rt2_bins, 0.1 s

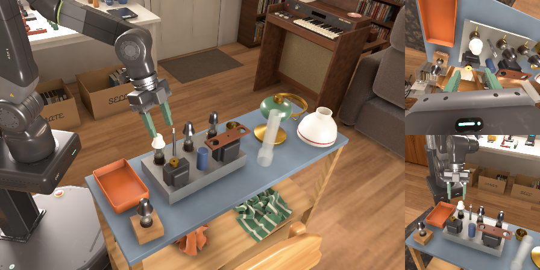R 556 -87 216, 30 -15 -94, 45 89 0, 56. Camera 738 -740 747, -8 77 -64, 99 14 5

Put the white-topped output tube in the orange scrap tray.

0 125 133 126 136 141 112 125
